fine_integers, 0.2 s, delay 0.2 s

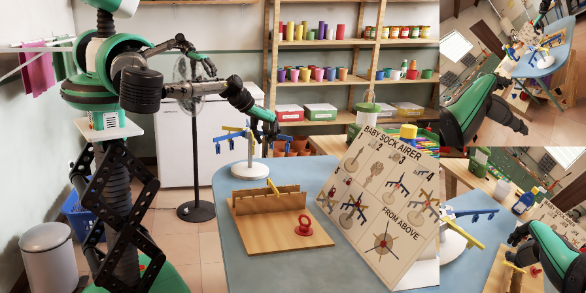R 379 -425 200, 10 2 -99, 91 -40 8, 16, tips 15 31 124, 24 62 125, 7 62 125, -10 40 66, -22 39 59. L 494 222 307, 8 -25 -97, -33 91 -26, 96, tips 15 12 123, 21 -106 124, 4 -106 125, -13 -107 122, -28 -104 102. Base. Camera -306 -1292 585, 48 81 -35, 86 -51 -1
37851,-42476,20008,25884,17005,1417,1578,1523,3149,12428,2353,6212,12520,671,6244,12549,-987,3995,6566,-2154,3914,5942,49382,22153,30677,-5306,30332,-4012,9600,1503,1201,12308,2109,-10567,12423,398,-10622,12529,-1253,-10689,12155,-2813,-10440,10220,0,0,0

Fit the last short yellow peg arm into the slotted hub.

35971,-48497,12316,25526,17368,1541,1569,1530,3099,12438,2344,6160,12516,670,6250,12546,-989,3999,6585,-2133,3873,5959,49458,22199,30560,-5311,30345,-3999,9600,1503,1201,12308,2110,-10566,12423,397,-10620,12530,-1254,-10691,12154,-2814,-10438,10221,0,-17,-2
